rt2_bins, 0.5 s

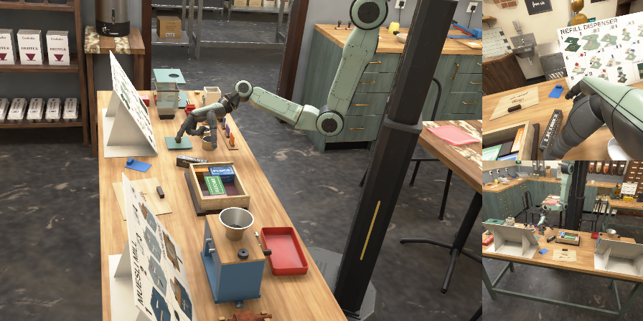R 557 219 90, -9 70 -71, 99 13 0, 82, tips 19 -13 147, 19 125 148, 8 52 89, -13 48 80. Base. Camera 17 1594 883, 22 -84 -50, -94 -31 11

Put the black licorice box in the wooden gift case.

0 126 153 99 128 128 128 75 128 130 128 128 125 129 128 128 128 128 128 128 128 128 128
